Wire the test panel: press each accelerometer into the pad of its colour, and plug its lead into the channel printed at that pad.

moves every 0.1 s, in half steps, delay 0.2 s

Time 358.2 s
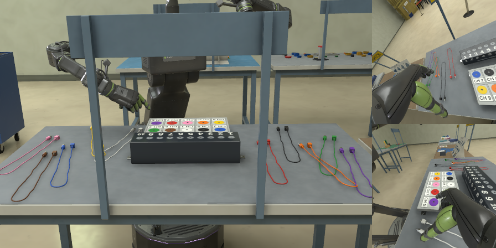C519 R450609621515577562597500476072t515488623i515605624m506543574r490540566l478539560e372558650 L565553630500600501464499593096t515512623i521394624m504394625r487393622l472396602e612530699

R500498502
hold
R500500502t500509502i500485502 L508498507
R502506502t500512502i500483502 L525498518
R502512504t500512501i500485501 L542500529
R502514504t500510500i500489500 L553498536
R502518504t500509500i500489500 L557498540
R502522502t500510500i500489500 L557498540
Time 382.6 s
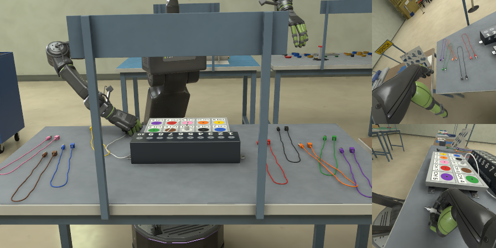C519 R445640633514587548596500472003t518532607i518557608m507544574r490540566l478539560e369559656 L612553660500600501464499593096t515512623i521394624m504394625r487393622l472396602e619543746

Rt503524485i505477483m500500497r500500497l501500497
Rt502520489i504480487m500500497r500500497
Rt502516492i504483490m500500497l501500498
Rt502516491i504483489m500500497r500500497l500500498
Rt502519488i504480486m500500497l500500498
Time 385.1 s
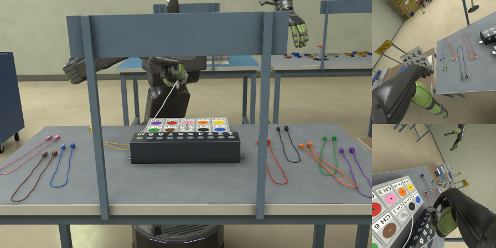C519 R498584600528590466594480527001t518536605i519557608m507546563r490543556l478542550e397573629 L613553660500600501464499593096t515512623i521394624m504394625r487393622l472396602e619543746

R605506444463484491500
R597510437463484491500
R590516427463484491500
R569528413463484491500
R549540403463484491500
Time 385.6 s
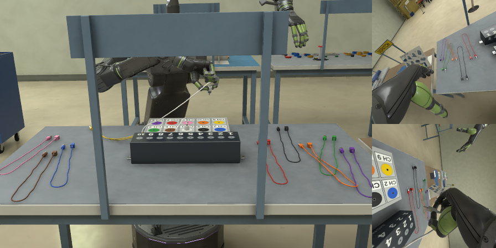C519 R528585583541572444588486546001t518536605i519557608m507546563r490543556l478542550e422578620 L613553660500600501464499593096t515512623i521394624m504394625r487393622l472396602e619543747

R530544400465486491500t504527480i507472478
R517546409469488492500
R507544440478492494500
R500540470
R495522490496500500500t504526481i507473479
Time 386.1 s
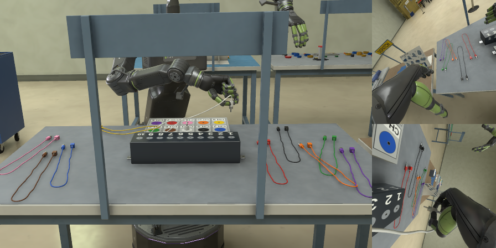C519 R542593558554548431580498560000t518536605i518557608m507546563r490543556l478542550e440582619 L613553660500600501464499593096t515512623i521394624m504394625r487393622l472396602e619543747

R494508498t504523485i506476483m500500499r500500499
Rt503519488i505479486m500500498r500501498l500501499
Rt502515492i504482490
Rt502514493i504484491r500500499
Rt502514492m500500501r500500501l501499501
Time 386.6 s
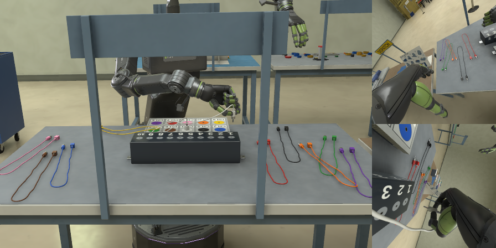C519 R543598554555545429579500562001t518536606i518557608m507546562r490543555l478542550e443584620 L613553660500600501464499593096t515512623i521394624m504394625r487393622l472396602e619543747

R496498502
R494498502
hold
hold
hold
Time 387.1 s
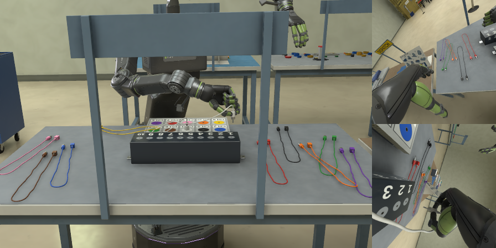C519 R543598554555545429579500562001t518535606i518557609m507546562r490544555l478542550e442584620 L613553660500600501464499593096t515512623i521394624m504394625r487393622l472396602e619543747

R496510502500500496500
R492526499502500494500
R492538499
R494540500500500496500
R494532502
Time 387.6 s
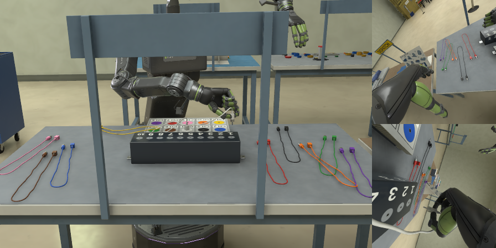C519 R542601553556544430579498562001t518535606i518557609m507546562r490544556l478542550e442586621 L613553660500600501464499593096t515512623i521394624m504394625r487393622l472396602e619543747

R496524502
R498514502
R498510502
R498508502
R498508502
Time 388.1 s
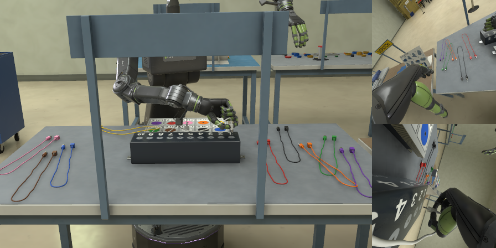C519 R541609553557543430579497562001t518535606i518557609m507546562r490544556l478542550e443590624 L613553660500600501464499593096t515512623i521394624m504394625r487393622l472396602e619543747

hold
R496500502
hold
hold
R498498500
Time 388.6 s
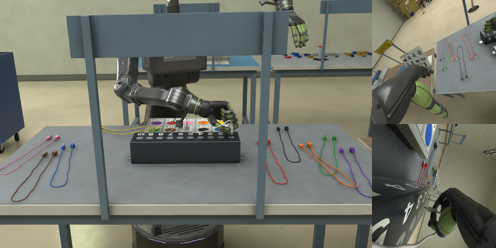C519 R541612553556543430579497562001t518535606i518557609m507546562r490544556l478542550e444591624 L613553660500600501464499593096t515512623i521394624m504394625r487393622l472396602e619543747

R498502500
R498506500
R496508502
R496510502t502518490i504482488m500499501r500499500
R496514500t503521488i505479485
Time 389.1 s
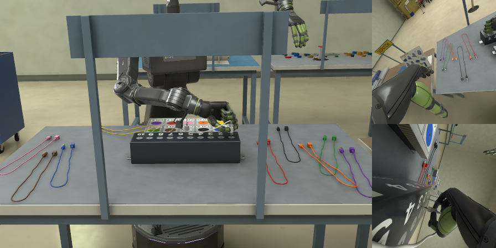C519 R541612553556543430579497561001t517535606i518557609m507546562r490544556l478542550e444591624 L613553660500600501464499593096t515512623i521394624m504394625r487393622l472396602e619543747

R496516500t504523486i506477483
R496514500t504526483i506475480
R494518500t505528480i507473477
R494520500t506529479i507472476
R494522500t506528479
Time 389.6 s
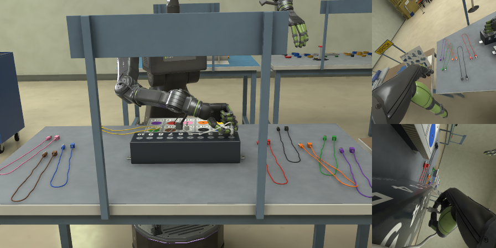C519 R541614553557543430579497562000t517535606i518557609m507545563r490543556l478542551e445591625 L613553660500600501464499593096t515512623i521394624m504394625r487393622l472396602e619543746

R494526500
R494528500
R494526500
R494528500
R494528500
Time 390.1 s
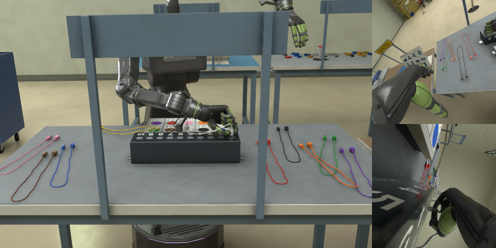C519 R541615553557543430579496562000t516537605i518558609m507545563r490543556l478542551e445592625 L613553660500600501464499593096t515512623i521394624m504394625r487393622l472396602e619543746

hold
hold
R494512500t504515491i504482490
R494500500t501500500i500499500
R494498500t500498500i500502500
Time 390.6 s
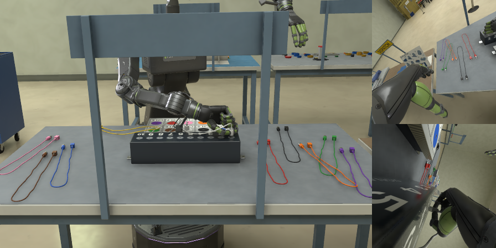C519 R541616553557543430579496561000t515537605i518559609m507545563r490543556l478542551e446592625 L612553661500600501464499593096t515512623i521394624m504394625r487393622l472396602e619543746

R492498499500500500500t499496500i499504500
R485486511t500493500i499506499m500499503r500499502l500499501
R476470524t501493501m500499506r500497503l501498505
R467450538t502496501r500498506l500499504
R462436545i500500499m499500506r500499504l501498504
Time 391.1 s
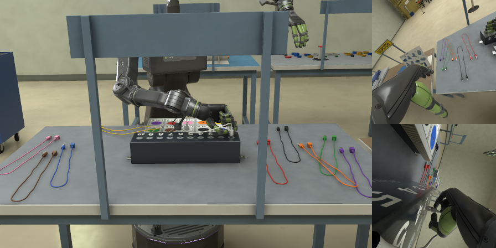C519 R539614554556544430579497561008t515532605i517564609m507544564r490542557l478541551e443592625 L613554660500600501464499593096t515512623i521394624m504394625r487393622l472396602e619543746

R465430541m499500506l501499504
R474432532t501500500i500499500r500501504l501499504
R482444521
R491462511r500500502
R496480504m500500501r500500502l500500501
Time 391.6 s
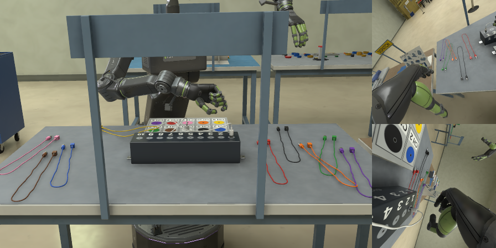C519 R531597564557543430579496562010t517529606i517566608m506543573r490541563l479539558e427588624 L612553660500600501464499593096t515512623i521394624m504394625r487393622l472396602e619543747

R496490502
R496498502500500500500r500499501
hold
hold
B501494500
B503484501
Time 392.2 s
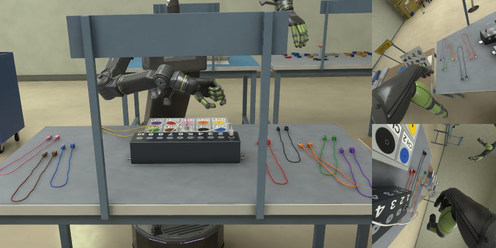C519 R531594565557544430579497562010t517529606i517566608m506543574r490540566l479539560e425586623 L613553660500600501464499593096t515512623i521394624m504394625r487393622l472396602e619543747

B505471502
B506461502
B507451502
B509444502
B510439503
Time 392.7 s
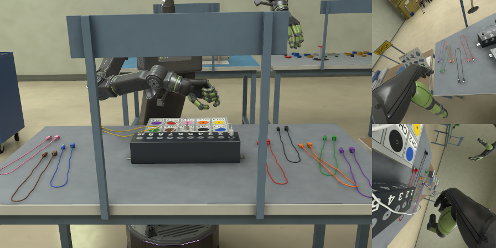C519 R522594560557544430578497562010t517529606i517566608m506543574r490540566l479539560e415586617 L604554655499600501464499593096t515512623i521394624m504394625r487393622l472396602e610543741

R502496502 B510437503
B510436503
B510439503
B510442503
B509448502
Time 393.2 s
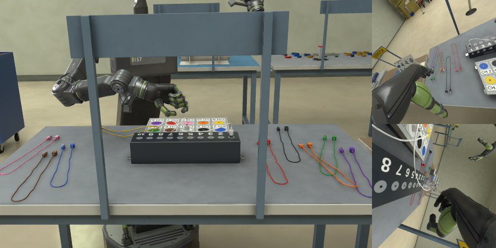C519 R495594543558544431578496563010t517529606i517566608m506543574r490540566l479539560e388586600 L575553639500600501463499593096t515512623i521394624m504394625r487393622l472396602e581543726

B507456502
B505466502
B504476501
B502488500
hold
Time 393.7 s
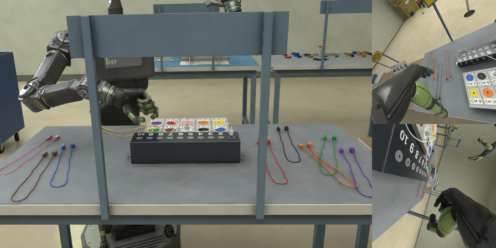C519 R473594529559544432577496564010t517529606i517566608m506543574r490540566l479539560e366586585 L552553626500600501462499592096t515512623i521394624m504394625r487393622l472396602e558543714

hold
hold
hold
hold
hold
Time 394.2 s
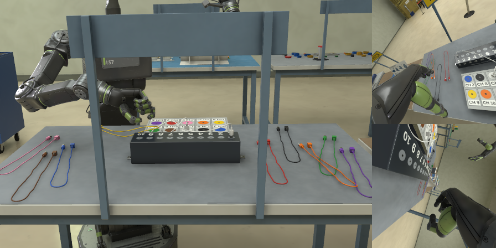C519 R472594528558544432577497564010t517529606i517566608m506543574r490540566l479539560e364586584 L551554626499600501462499592096t515512623i521394624m504394625r487393622l472396602e555543712

hold
hold
hold
hold
Rt500499502i499501503
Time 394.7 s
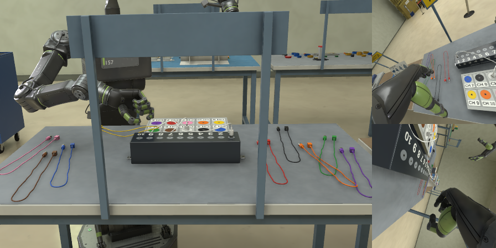C519 R471594528558544432577496563010t517529606i517566608m506543574r490540566l479539560e364586584 L550553625500600501462499592096t515512623i521394624m504394625r487393622l472396602e555543712

Rt501492510i498510511
Rt500477518i497525517
Rt499466515i498534512
Rt499467507i500528504
Rt497480499i501515498
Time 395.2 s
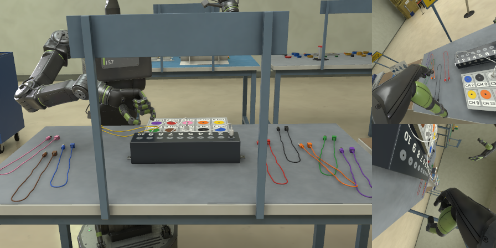C519 R471594528558544432577497563025t518520617i515577620m506543574r490540566l479539560e364586584 L551553625500600501462499592096t515512623i521394624m504394625r487393622l472396602e555543712

hold
hold
Rt500499500
R490498505504500502500t500515502i500491502
R475498516512502507500t500518502i500488502
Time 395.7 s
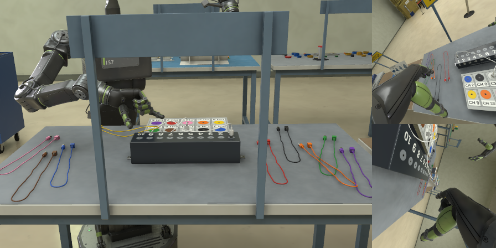C519 R471594528558544432577497563071t515488623i515606624m506543574r490540566l479539560e364586584 L551553625500600501462499592096t515512623i521394624m504394625r487393622l472396602e555543712

R454498529521504512500i500488501
R435498541533506517500t500510500i500489500
R422498550541508519500t500511500i500489500
R416498556546508524500t500512500i500489500
R412500555548508526500t500511500i500489500
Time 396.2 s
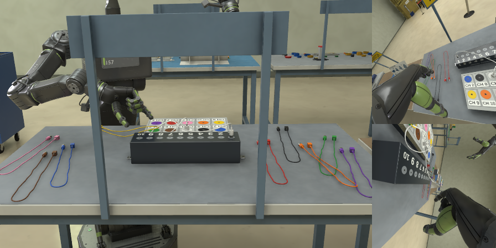C519 R462594534552558438579493561046t515506625i515591626m506543574r490540566l479539560e356583584 L551553625499600501462499592096t515512623i521394624m504394625r487393622l472396602e555543712

R412500555548508524500t500509500i500489500
R414502556546508524500t500508500i500488500
R412502555548508526500t500509500i500488500
R412502553548508526500t501509498i501489498m500500499l500500499
R414502554548508524500t500502500i500497500m500501500l501500500
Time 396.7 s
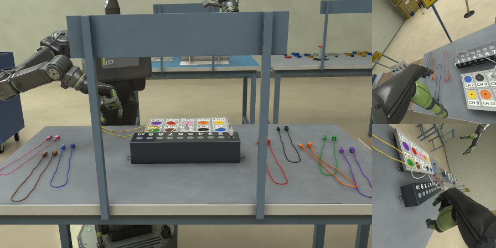C519 R438596550532589467586487549022t515522625i515574626m506543574r490540566l479539560e341575586 L551553625500600501462499592096t515512623i521394624m504394625r487393622l472396602e555543712

R414504556548508524500t501513496i502486496m500500499l500500499
R416508554548508524500t499499501i499501501m500500501l500500501
R418516550548508524500t501511497i501489497m500500499r500501499l500500499
R426532545548508526500t500494502i499507502m500500501r500500501l500500501
R437550537548508526500i499505501
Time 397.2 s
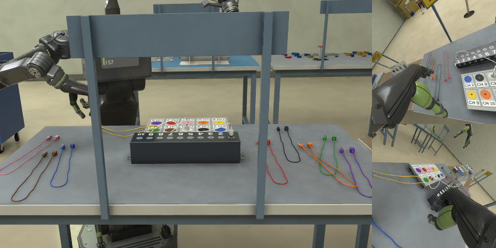C519 R415598566510599507592488536002t515534623i516559624m506543573r490540566l479539559e329569592 L550553625500600501462499592096t515512623i521394624m504394625r487393622l472396602e555543712

R450570528548508524500r500500501
R458584523546508524500
R466584520541508521500
R475574516531506516500
R485556511517502509500
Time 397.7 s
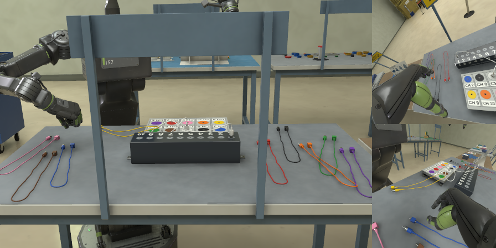C519 R398614577491586550597496525011t515528625i515565625m506544575r490540566l478539560e327572595 L550553625500600501462499592096t515512623i521394624m504394625r487393622l472396602e555543712

R494536506
R498514502500500502500
hold
hold
hold
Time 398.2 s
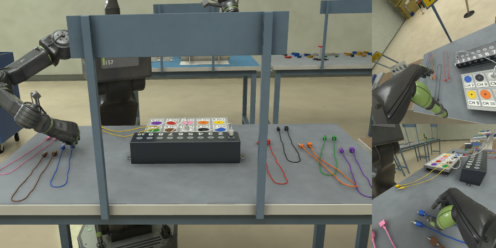C519 R394627579486576563598500522011t515528625i515565625m506544575r490540566l478539560e330578595 L550553625500600501462499592096t515512623i521394624m504394625r487393622l472396602e555543712

hold
R500498502
R502498502
hold
hold
hold
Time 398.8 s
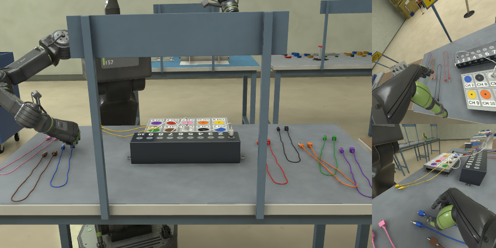C519 R395627579486577563598500522011t515528625i515565625m506544575r490540566l478539560e330578595 L550553625500600501462499592096t515512623i521394624m504394625r487393622l472396602e555543712

R496510522
R493522542
R492532548500498500500
R493536544
R494532528
R497524512
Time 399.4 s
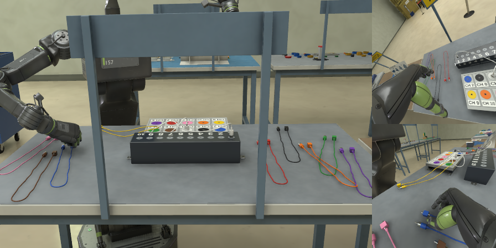C519 R394631586485577563597501522011t515528625i515565625m506544575r490540566l478539560e327578598 L550553625500600501462499592096t515512623i521394624m504394625r487393622l472396602e555543712

R500512502
hold
Rt498501499
hold
Rt498507499i500496500
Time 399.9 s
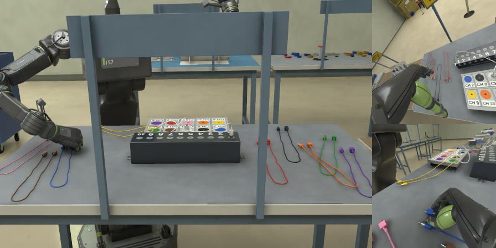C519 R393636589485577563597501523011t516527625i516564625m506544575r490540566l478539560e326579599 L551553625500600501462499592096t515512623i521394624m504394625r487393622l472396602e555543712

R498500502t499505500
R498498502t499505500i500496500
Rt499504500i500494500
Rt499505500i500495500
Rt499503500i500499500
Rt500509497i501491497m500500499r500500499l501500499
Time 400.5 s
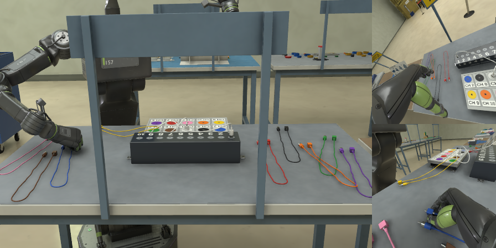C519 R393636589485577563597500523005t516532625i515560626m506543574r490540566l478539560e326579599 L550553625500600501462499592096t515512623i521394624m504394625r487393622l472396602e555543712

Rt501517494i503482493m500500497r500500497l501500497
Rt502524490i505476489
Rt501516494i503484493m500500497r500500497l501500497
Rt500510497i502490497m500500497r500500497l501501497
R500486502m500500497r500500497
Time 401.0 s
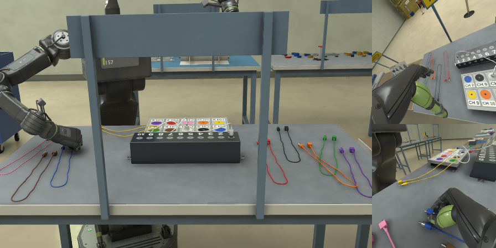C519 R393636589485577563597501523002t516534624i516558625m506544572r490540564l479539557e326579599 L550553625500600501462499592096t515512623i521394624m504394625r487393622l472396602e555543712

R500464502m500500497r500500497l500500498
R510438503494498494500m500500497r500500497l500500498
R528416504485492487500
R540404507479488484500t501510497i501490496m500500497r500501497l500501498
R545398509477488482500
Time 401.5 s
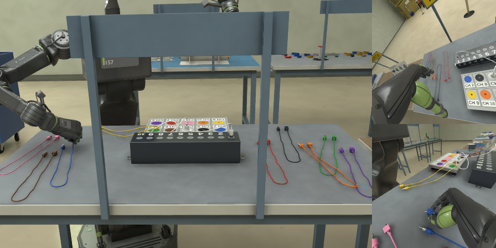C519 R395627590487579560597498524003t515534624i516559626m506544568r491540559l479540554e324577599 L550553625500600501462499592096t515512623i521394624m504394625r487393622l472396602e555543712

R552400508477488480500m500500497
R558406508475486480500t502512496i502489496r499501499l500501499
R571418509473486480500t502510497i502490497m500501498
R583432510474486478500r499501499
R593450513476486478500m500501499r500502499l500501499
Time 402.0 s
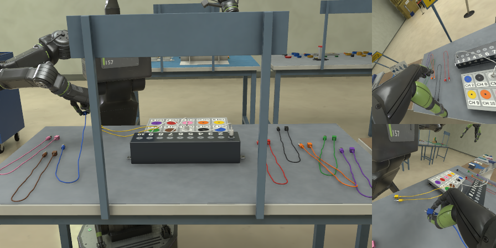C519 R410601590495592539592489538003t516534624i516559625m506544564r490541557l479541552e326571595 L550553625500600501462499592096t515512623i521394624m504394625r487393622l472396602e555543712

R601470514476486478500t501511497i501488496
R605486514475488480500t501514496i502486495
R605492512475488480500t501516495i502484494
R605496512475488480500t502519493i503482492
R605500512475488480500t502520492i504479491
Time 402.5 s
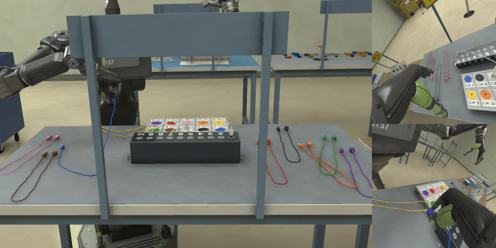C519 R438592593509598517584483552003t516534624i516559625m506545563r490543556l478542551e344573584 L551553625500600501462499592096t515512623i521394624m504394625r487393622l472396602e555543712

R605500512477488480500t502523491i504478490
R605500512477488480500
R605500512475488480500t503522491i500477489
R604500510475488480500t505522491
R604502510475488480500
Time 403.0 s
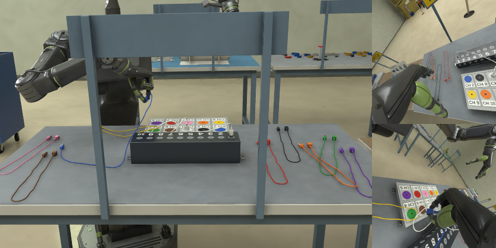C519 R465592594524597499574482564002t514535624i520558625m506545563r490543556l478542551e368576578 L551553625500600501462499592096t515512623i521394624m504394625r487393622l472396602e555543712

R604502510476488478500t507521491
R604502510477488480500
R604502510477488480500
R606502510475488480500
R606502510475488480500t507522491
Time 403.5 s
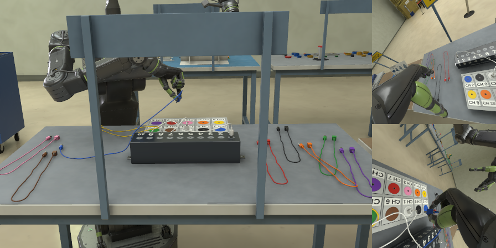C519 R498592597543588481562486577002t515535623i521558625m506545563r490543556l478542551e392576579 L551553625500600501462499592096t515512623i521394624m504394625r487393622l472396602e555543712

R604504510475488480500
R602510510476486478500e572478528
R584532506476486478500e551472518
R552560502477490480500e523486510
R522570500483492485500e508500505
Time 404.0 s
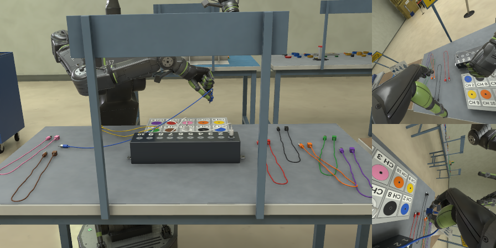C519 R525593599559575470551494586002t518535624i521558625m506545563r490543556l478542551e414573586 L551553625500600501462499592096t515512623i521394624m504394625r487393622l472396602e555543712

R504558498491496491500e502504502
R496534498t505519493i499480491e502504502
R496514500t503512497i497487495e504500502
Rt501509497i497490496
hold
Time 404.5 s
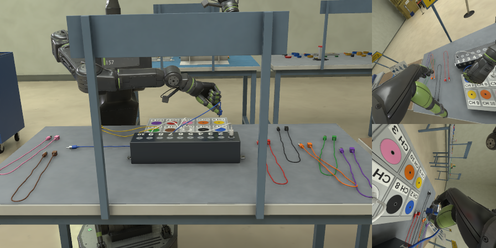C519 R533607599569564465545500589002t520534624i520558625m506545563r490543556l478542551e417571587 L550553625500600501462499592096t515512623i521394624m504394625r487393622l472396602e555543711

Ri501492497
Rt499510497
hold
R494496502
hold
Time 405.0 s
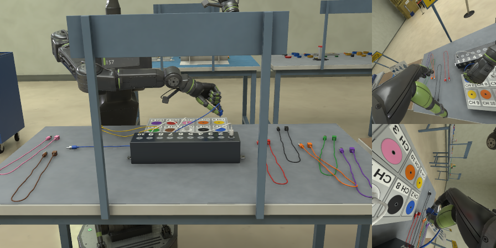C519 R533607599569564465545500589003t520534624i516559625m506545563r490543556l478542551e417571587 L551553625500600501462499592096t515512623i521394624m504394625r487393622l472396602e555543712

hold
Rt498510497i501490497
hold
R496500502
R498508502494500504500
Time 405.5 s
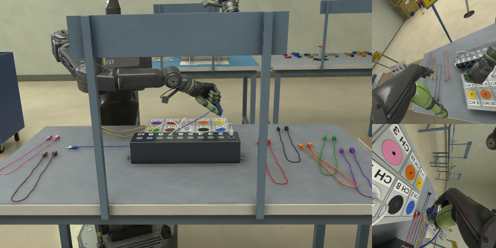C519 R533607599569564465545500589003t519534624i516559625m506545563r490543556l478542551e416571587 L551553625500600501462499592096t515512623i521394624m504394625r487393622l472396602e555543712

R500520500488500505500
R502530500485500507500
R500538502485500507500
R498536500490500505500
R498528502
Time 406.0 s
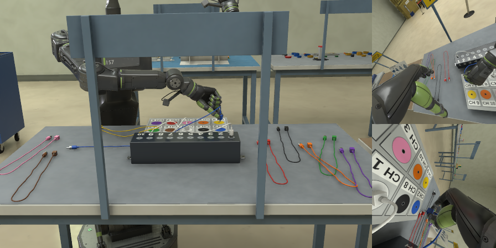C519 R534613599566564460545509589003t518534624i516559625m506545563r490543556l478542551e418570588 L551553625500600501462499592096t515512623i521394624m504394625r487393622l472396602e555543712

R498520502
R496512502
R496508502t499509498
R496508502
R498504502
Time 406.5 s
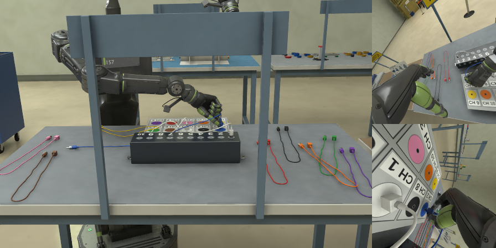C519 R534619599565563458545513588003t518534624i516559625m506545563r490543556l478542551e420573590 L551553625500600501462499592096t515512623i521394624m504394625r487393622l472396602e555543711

hold
hold
hold
R496498500
R496502500
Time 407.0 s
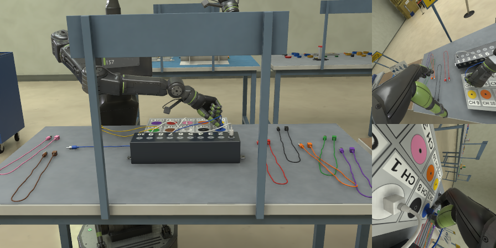C519 R534621599565563458545513588003t517534624i516559625m506545563r490543556l478542551e420574590 L551553625500600501462499592096t515512623i521394624m504394625r487393622l472396602e555543711

R496504500
R496504500
R498504500t499509497i502489496
Rt499511496i503486495
Rt499514495i503484494
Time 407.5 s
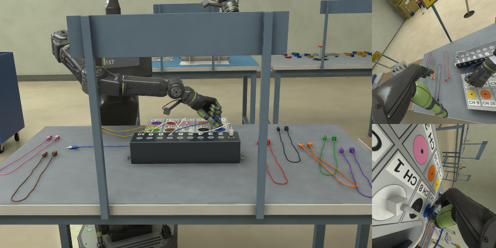C519 R534622599565563458545513588003t517534624i516559625m506545563r490543556l478542551e419574591 L551553625500600501462499592096t515512623i521394624m504394625r487393622l472396602e555543711

Rt499517494i503482493
Rt500519493i503480492
R498500500t500510497i502490497
R498498500t501500500i501500500
R498496500t500497500i500502500
R498496500t500496500i500504500
